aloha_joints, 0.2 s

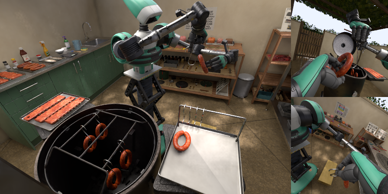R joints 106 31 -77 81 134 -91 -36, 399 -22 1319, -20 -3 -98, -19 98 1, 0, tips 13 40 125, 17 49 125, 6 44 66, -10 42 59, -22 41 54. L joints 61 33 -50 70 142 -81 -25, 463 45 1209, -67 -62 -41, -46 78 -43, 19, tips 15 -30 124, 24 -65 125, 6 -64 125, -10 -43 56, -22 -42 51. Torso joints 378. Base. Camera 807 -778 1566, -61 57 -56, 71 70 -6
[1.062, 0.573, -0.869, 1.220, 2.484, -1.409, -0.432, 0.20, 0.015, -0.030, 0.124, 0.024, -0.065, 0.125, 0.006, -0.064, 0.125, -0.010, -0.043, 0.056, -0.022, -0.042, 0.051, 1.851, 0.532, -1.341, 1.418, 2.339, -1.581, -0.629, 0.00, 0.013, 0.040, 0.125, 0.017, 0.049, 0.125, 0.006, 0.044, 0.066, -0.010, 0.042, 0.059, -0.022, 0.041, 0.054, 0.378, 0.000, 0.000, 0.000]

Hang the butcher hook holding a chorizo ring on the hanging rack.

[1.021, 0.591, -0.861, 1.317, 2.483, -1.360, -0.421, 0.05, 0.016, -0.047, 0.119, 0.023, -0.056, 0.122, 0.005, -0.056, 0.122, -0.010, -0.043, 0.056, -0.022, -0.042, 0.051, 1.852, 0.533, -1.341, 1.418, 2.339, -1.581, -0.628, 0.00, 0.015, 0.049, 0.122, 0.018, 0.044, 0.123, 0.006, 0.044, 0.066, -0.010, 0.042, 0.059, -0.021, 0.041, 0.054, 0.378, 0.000, 0.000, 0.000]
